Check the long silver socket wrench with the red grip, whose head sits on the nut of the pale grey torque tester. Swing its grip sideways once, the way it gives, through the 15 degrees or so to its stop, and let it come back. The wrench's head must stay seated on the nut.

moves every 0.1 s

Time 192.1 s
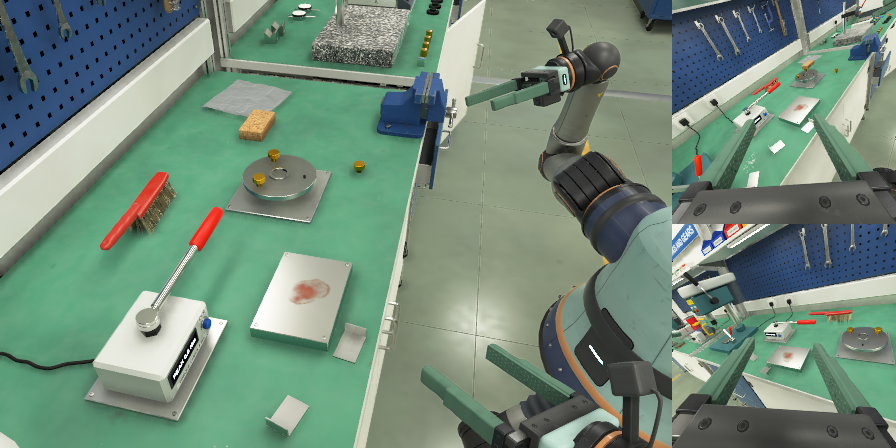C540 R561608460408519467476539589080e623665501 L532615333447527581585523547080e593662268

hold
R494502499502499500500
R485505498506497500500
R474509496510496499500
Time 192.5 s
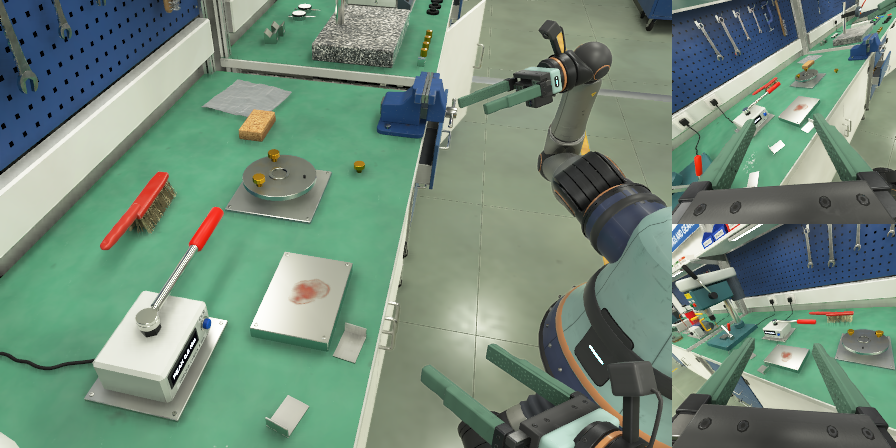C540 R558609459408520465474535590080e623665501 L532615333447527581585523548080e593662268

R465511495513495499500
R459513494516493500500e490488507
R456515494517492500500e487485508
R456515494517493500500e486481509
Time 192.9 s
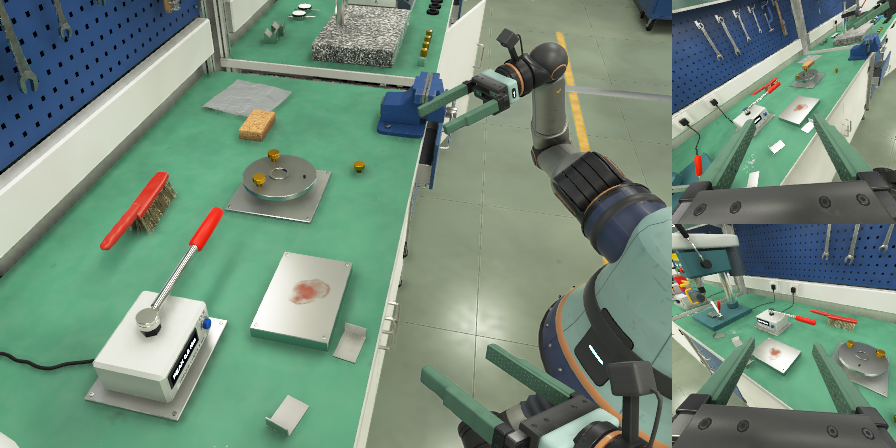C540 R538616456413530461463512592080e619660504 L532615333447527581585524548080e593662268

R455515495517493500500e483477509
R454515495518493500500e479474509
R455516495518493500500e477474508
R455516494517493499500
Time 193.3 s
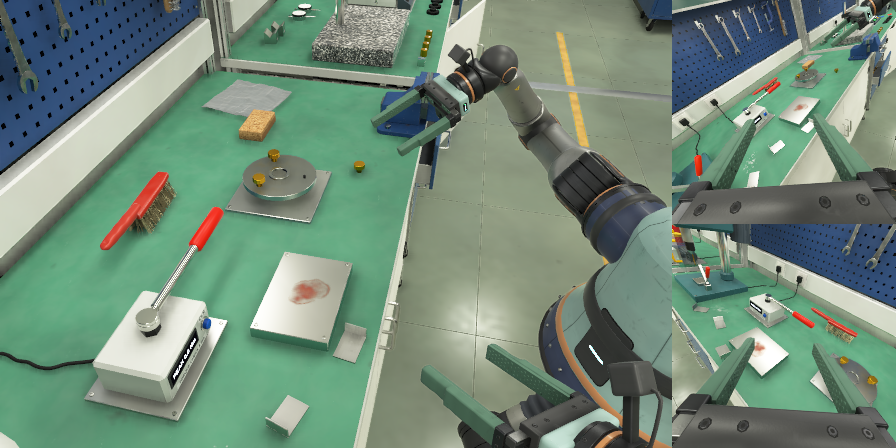C540 R521622454417540461454491588080e610649508 L532615333447527581585524548080e593662268

R455516495517493499500
R455515495518492500500
R455515495517492500500
R456516496517493500500
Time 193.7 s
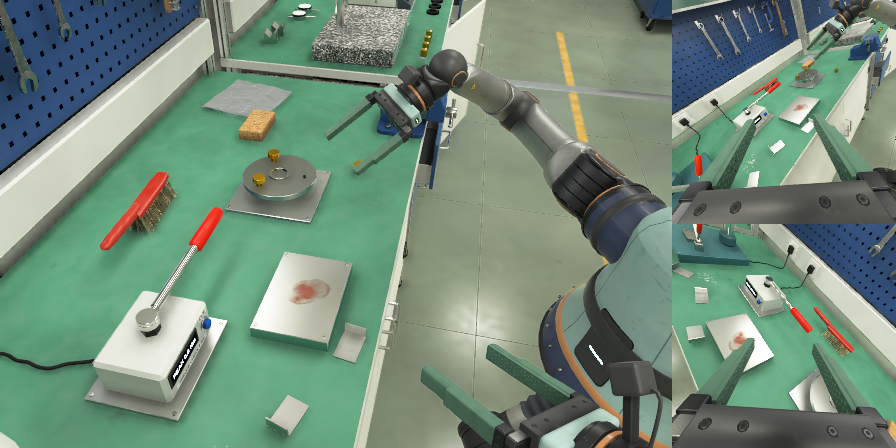C540 R499630451423552463442467575080e596638509 L532615333447527581585523548080e593662268

R456516496517493500500
R455516495518493500500
R455517495518493500500
R456517496517492500500e464481484
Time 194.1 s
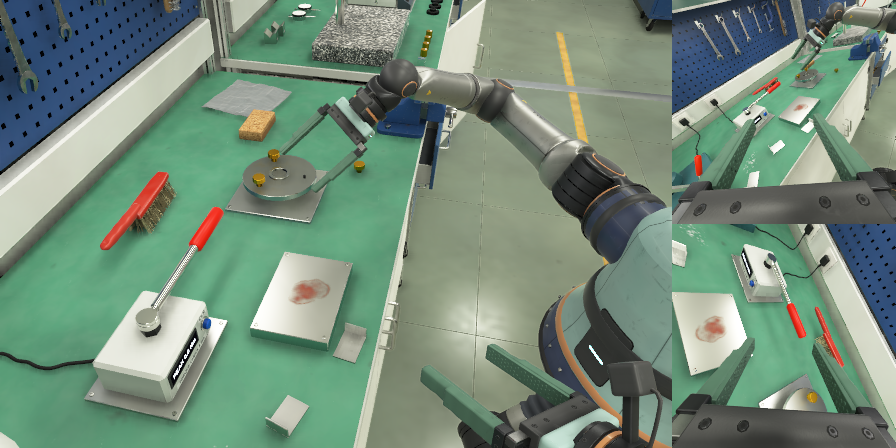C540 R480637448427561469434450556080e581629505 L532615333447527581585524548080e593662268

R456518496517492499500
R457517496517493500500
R457519495517493500500
R460519496516493500500
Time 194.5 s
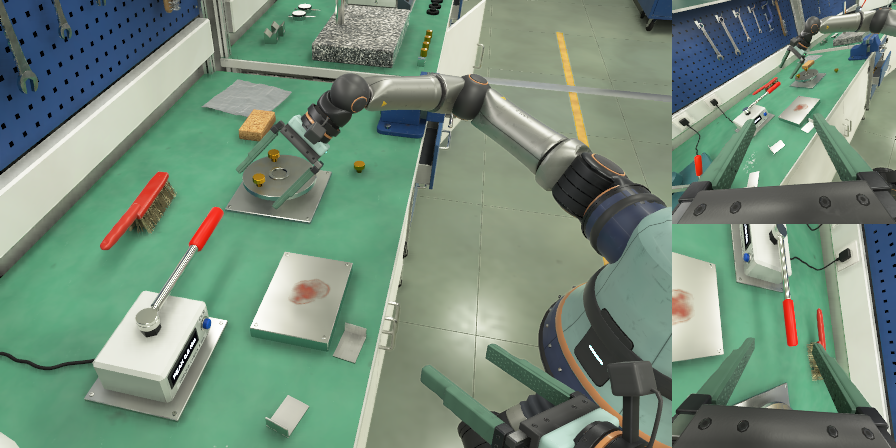C540 R461645446431569477428439534080e565622495 L532615333447527581585524548080e593662268

R463519496516494500500
R472516497513495500500
R480513498509496500500
R488509499505498500500
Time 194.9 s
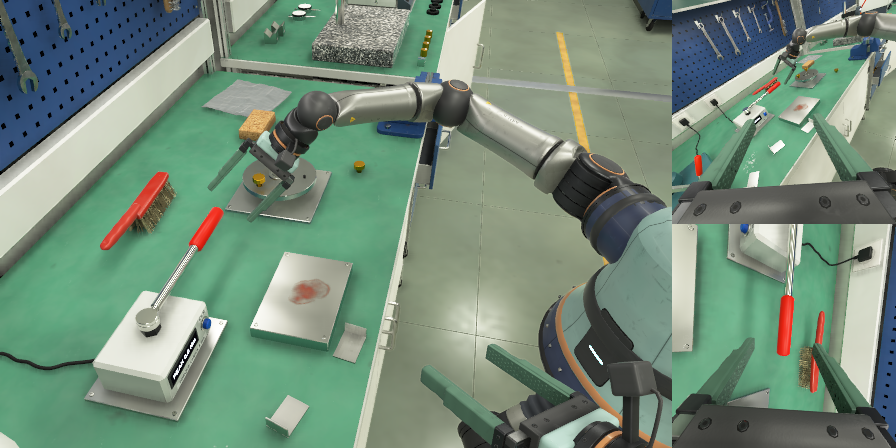C540 R450652445433572484426435517080e554621486 L532615333447527581585524548080e593662268

hold
R499500500500500501500
R500499500
R500499500500500500465
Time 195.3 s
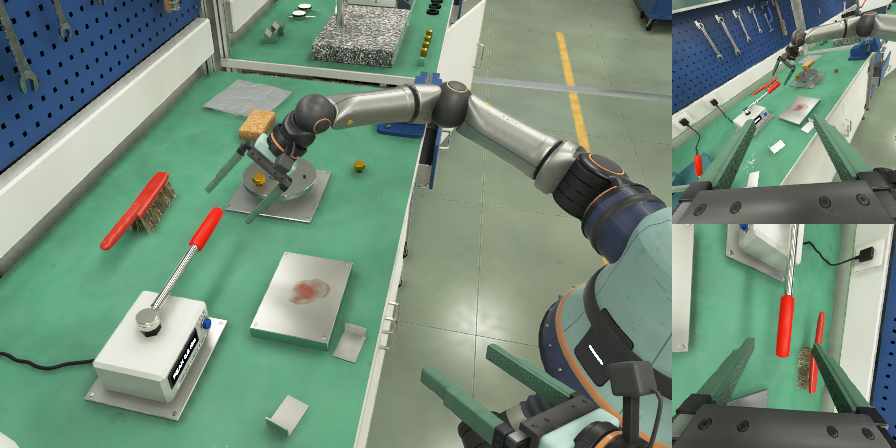C540 R449653445432572485427434517080e554621485 L532615333447527581585523548080e593662268

R496503499
R490510496
R484518494
R478523494
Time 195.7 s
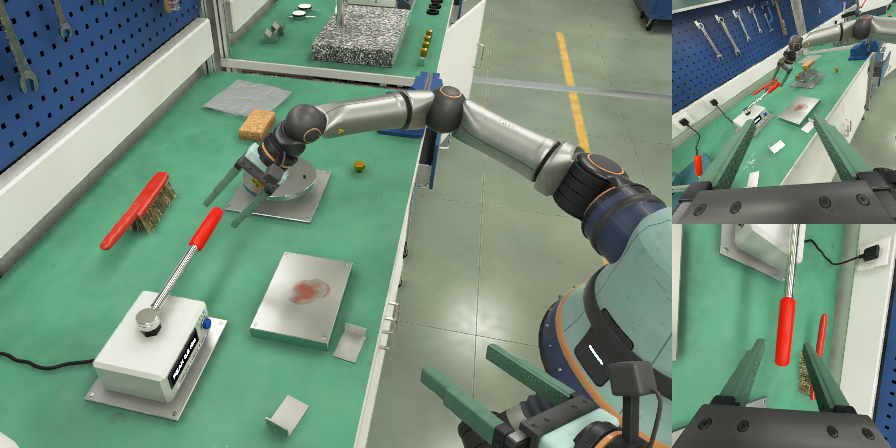C540 R445657443432572485426434517052e551622482 L532615333447527581585523548080e593662268

R477524495
R480522496
R485516497
R490511498
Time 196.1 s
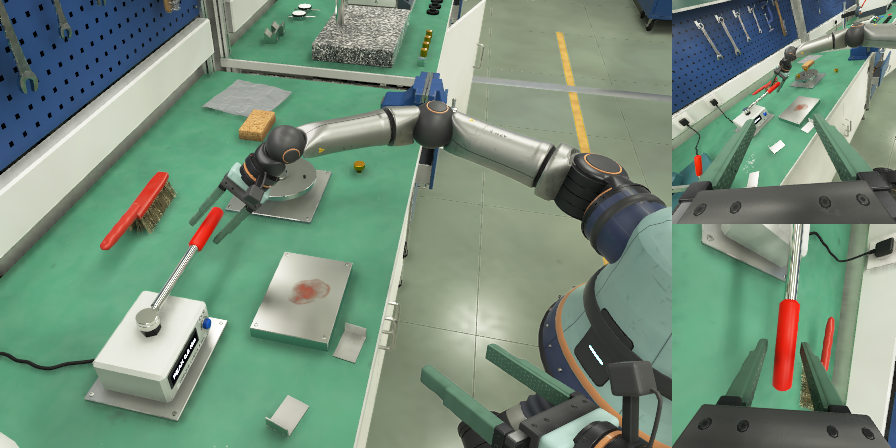C540 R436667441432572484426435517045e545626474 L532615333447527581585523548080e593662268

R494506499
hold
R499500499
hold
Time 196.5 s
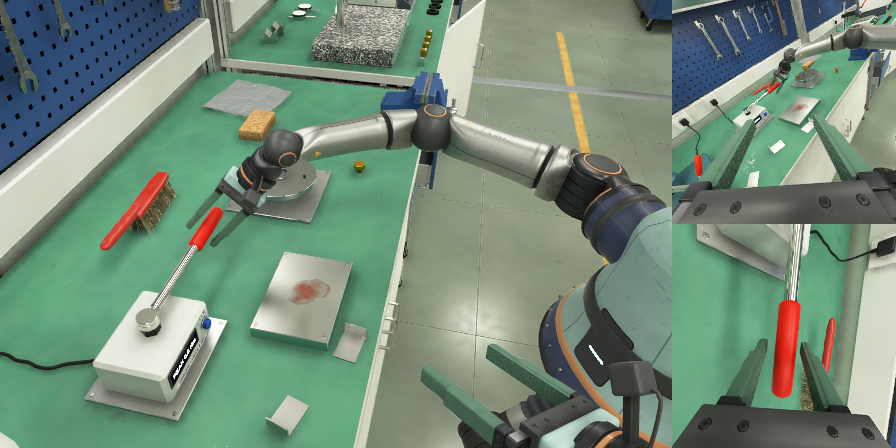C540 R435668441432572484426434517045e544627472 L532615333447527581585524548080e593662268

R500500500500501500460
R500499501500501500460
R500499501500500500460
R500500500500500500466
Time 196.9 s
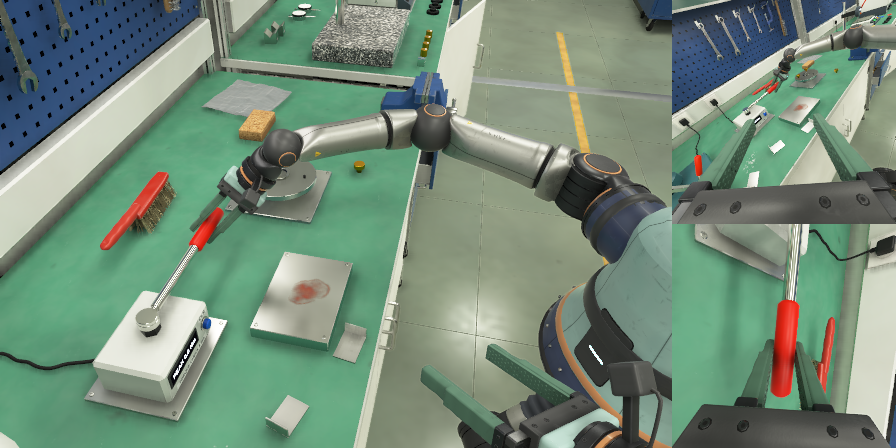C540 R435668441432572485427434517026e544627472 L532615333447527581585523548080e593662268

hold
R501501500500500500500
hold
R502501500
R503501499500502500500
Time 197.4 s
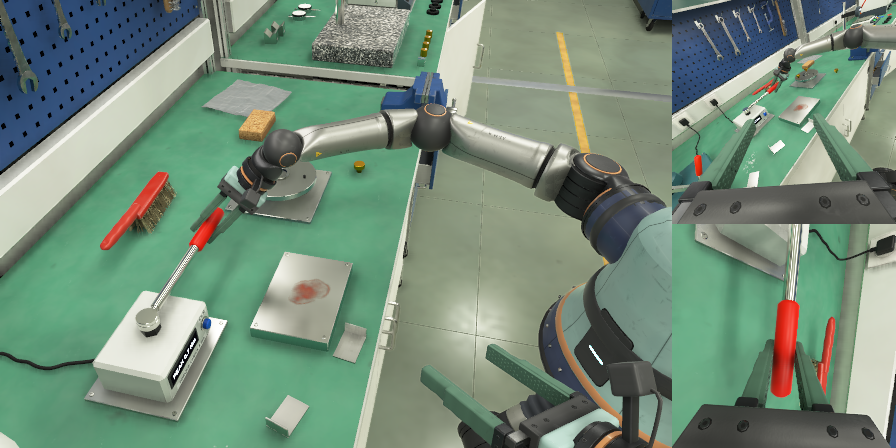C540 R435668441432572485427434518025e544627473 L532615333447527581585523548080e593662268

R506501499500503500500
R509501498500505500500e506493507
R512501497500506500500
R514501496499507500500
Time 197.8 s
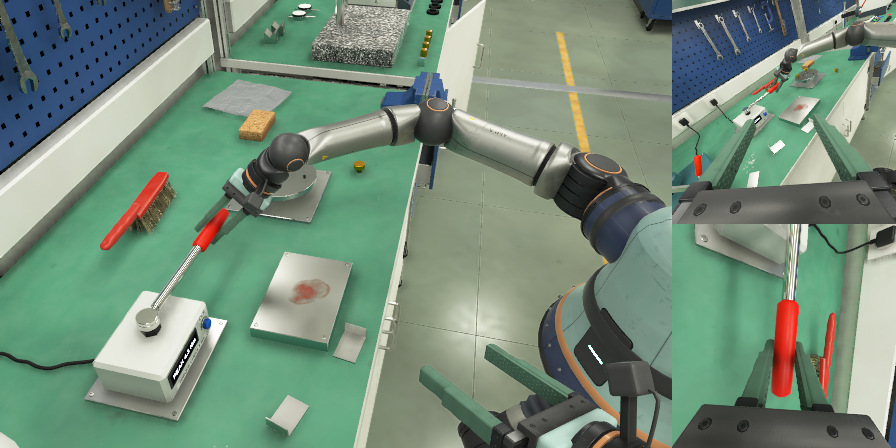C540 R438667441431572490428434522025e545625474 L532615333447527581585523547080e593662268

R517501494499508499500
R519501493499508499500
R518501493499507499500
R518501492499507499500
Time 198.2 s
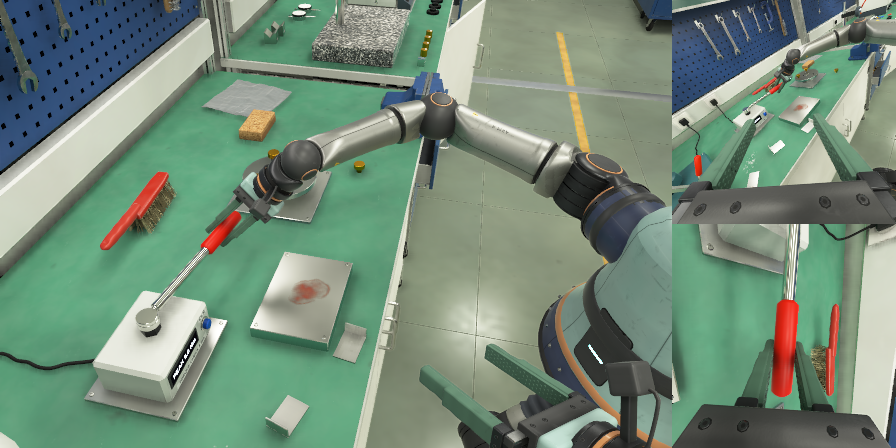C540 R443667440430571498431434530025e547623477 L532615333447527581585523547080e593662268

R517501492499507499500
R516501492499507499500
R515501492499506499500
R514501492499505499500
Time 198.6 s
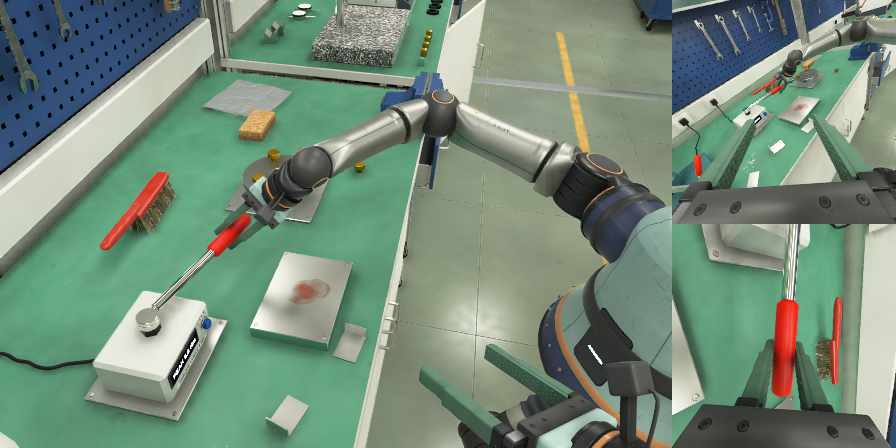C540 R447667438430572505435434536025e547622477 L532615333447527581585523547080e593662268

R513501492499505500500
R513501492499504500500
R512501492498503499500
R512501492498503499500
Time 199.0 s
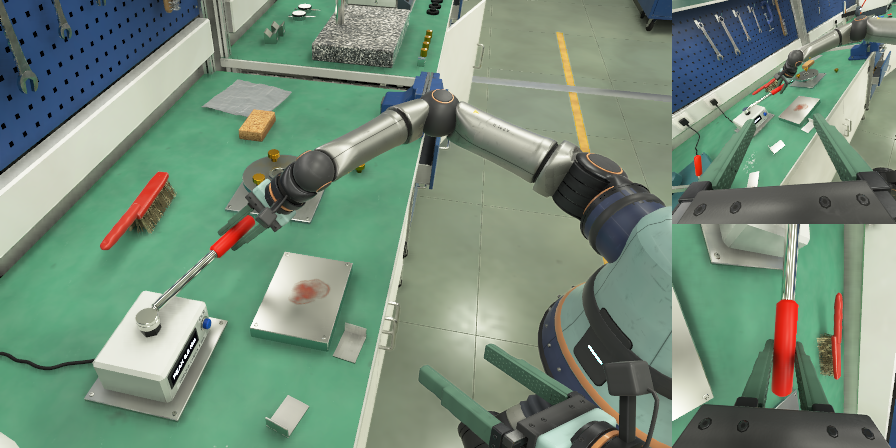C540 R449667438431572508436434539025e547621477 L532615333447527581585523547080e593662268

R511501492
hold
hold
R508501493499499500500
R505501495499497500500
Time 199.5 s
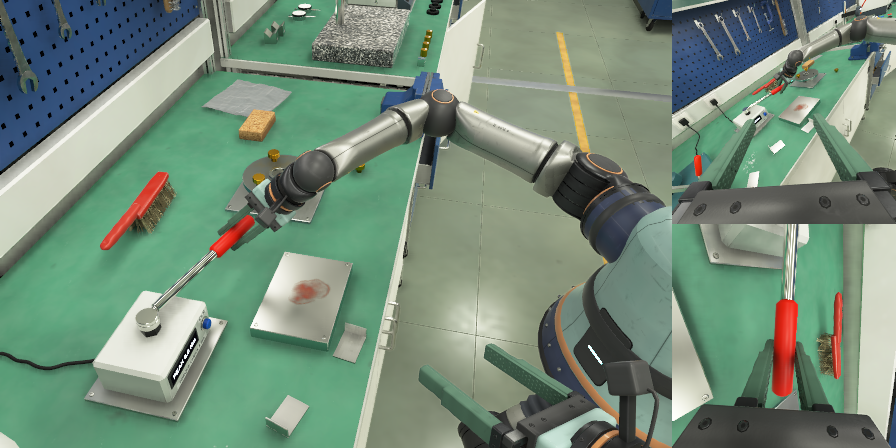C540 R448667438430571508436433539026e547621477 L532615333447527581585523547080e593662268

R501501497499495499500
R497501499499493499500
R495501500499492499500
R493501500499492500500
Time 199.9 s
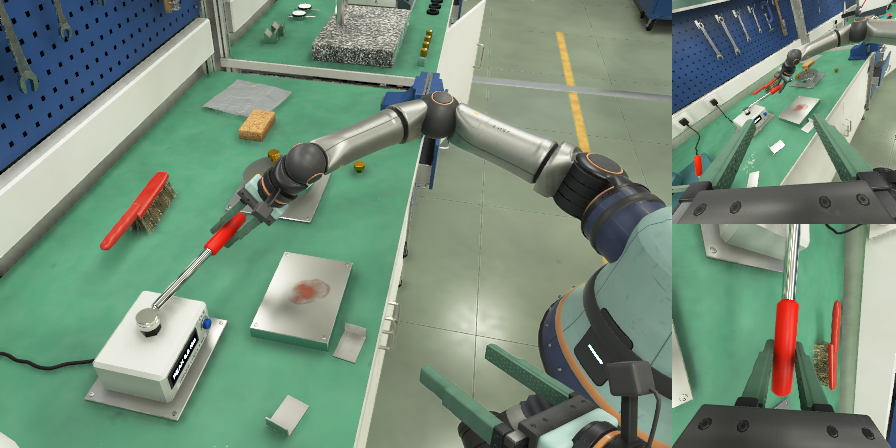C540 R444667439430572500432434532025e547622477 L532615333447527581585523548080e593662268

R491501501499492500500
R491501501499492500500
R491501501499492500500
R491501501499493500500
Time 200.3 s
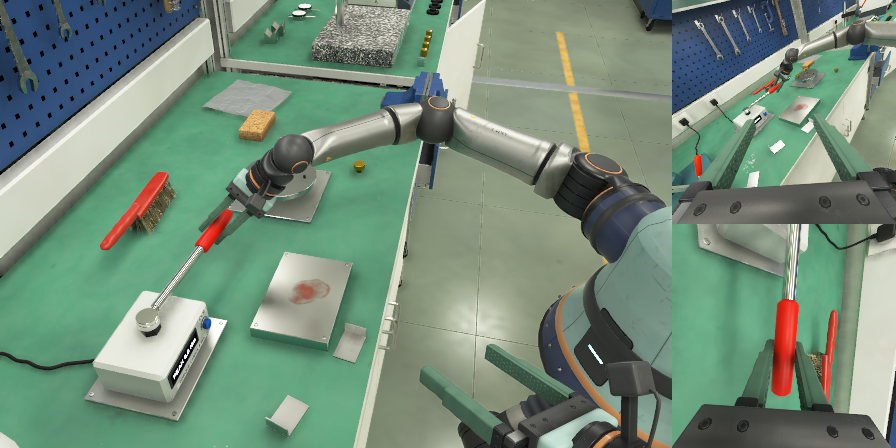C540 R438667441431572491428434523025e546624475 L532615333447527581585523548080e593662268

R492501500499494500500
R495501500499495500500
R497501499500496500500
R497502499500497500500
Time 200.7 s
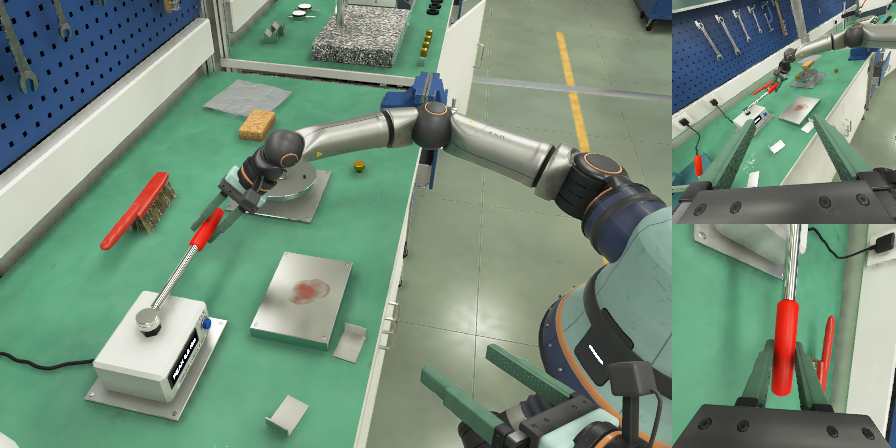C540 R435667441432572486427434518025e544626473 L532615333447527581585523548080e593662268

R499502499500498500500
hold
hold
R500502499500499500527
hold
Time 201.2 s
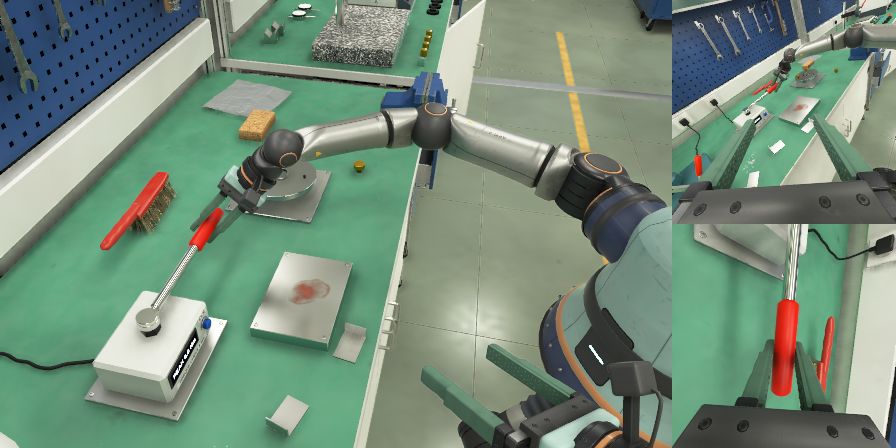C540 R435667441432572485427434518025e544626473 L532615333447527581585524548080e593662268

R500501499
hold
hold
hold
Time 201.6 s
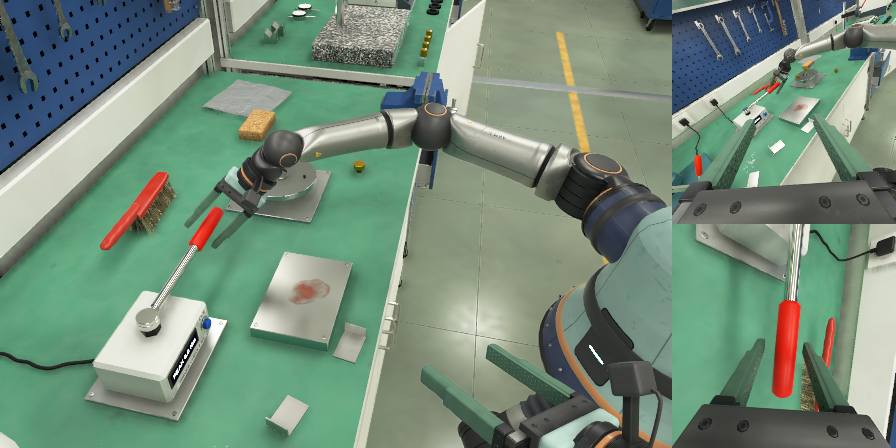C540 R435668441432572485427434517052e544626473 L532615333447527581585523548080e593662268

R501499500
R507493502
R514485503
R522475505e516487520
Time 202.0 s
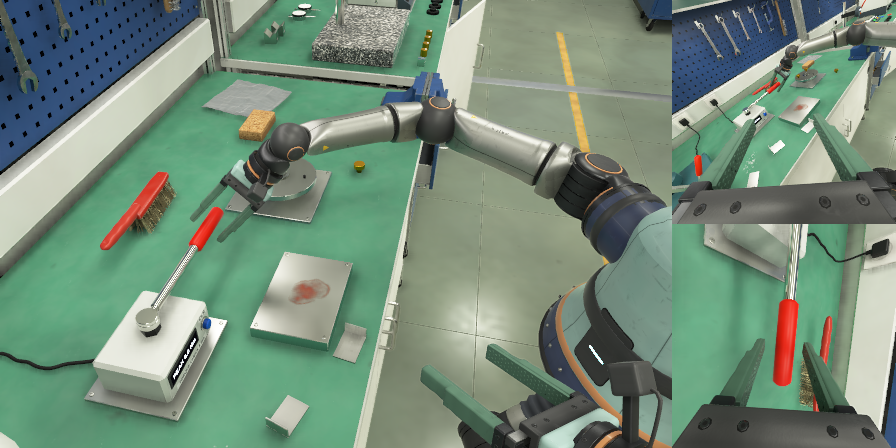C540 R439663442432572485427434517052e546625476 L532615333447527581585523547080e593662268

R529469506e520483523
R532466507e521487523
R532467506500500499500e520491520
R525473505
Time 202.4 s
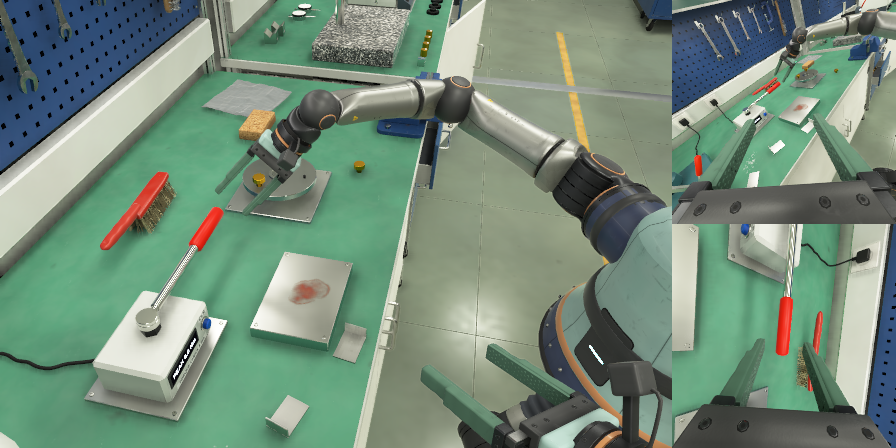C540 R453649445432572485427434517052e555619486 L532615333447527581585523547080e593662268

R518481504
R509491502
hold
R500500499
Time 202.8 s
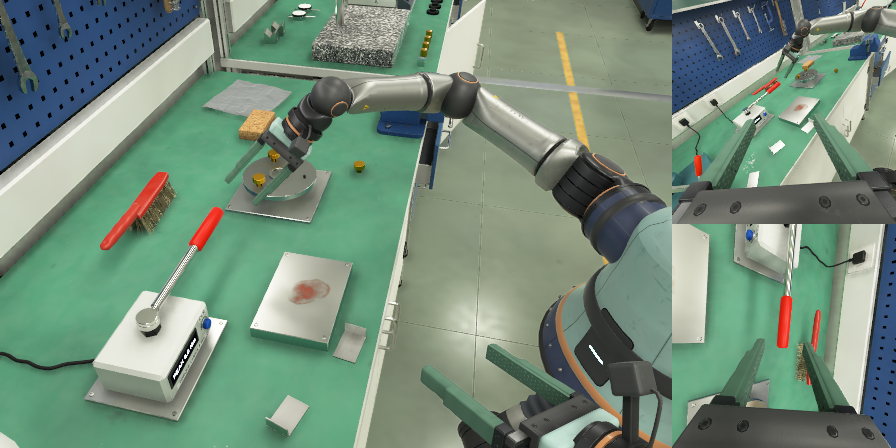C540 R456645446432572485427434517052e558618489 L532615333447527581585523547080e593662268

hold
hold
hold
hold
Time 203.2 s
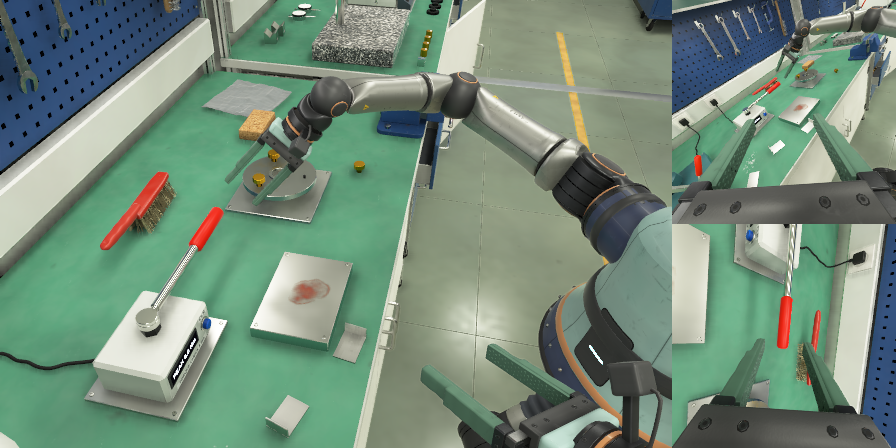C540 R456645446432572485427434517052e558618488 L532615333447527581585523547080e593662268

hold
hold
hold
hold
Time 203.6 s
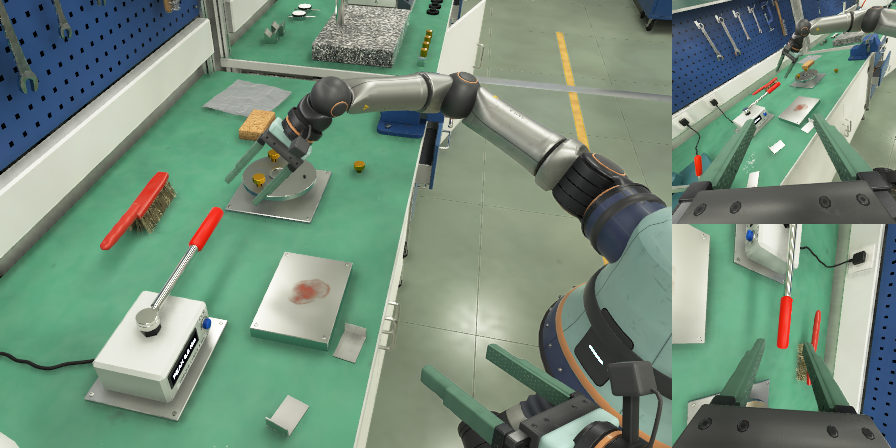C540 R456645446432572485427434517052e558618488 L532615333447527581585523547080e593662268

done
